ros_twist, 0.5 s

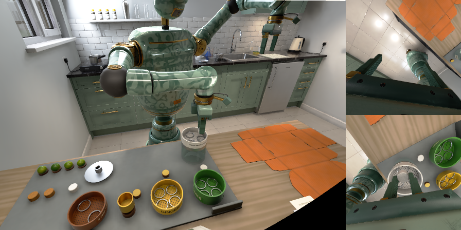R 450 -134 987, 1 0 -100, 77 -64 0, 29. L 424 392 1232, 0 0 -100, 0 -100 0, 110. Base. Camera 781 -557 1366, -66 55 -51, 64 77 -2

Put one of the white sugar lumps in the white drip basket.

right_twist: {linear: {x: 0.000, y: 0.000, z: -0.065}, angular: {x: 0.00, y: 0.00, z: 0.00}}
right_gripper: {position: 0.028}
left_twist: {linear: {x: 0.000, y: 0.000, z: 0.000}, angular: {x: 0.00, y: 0.00, z: 0.00}}
left_gripper: {position: 0.110}
cmd_vel: {linear: {x: 0.000, y: 0.000}, angular: {z: 0.000}}
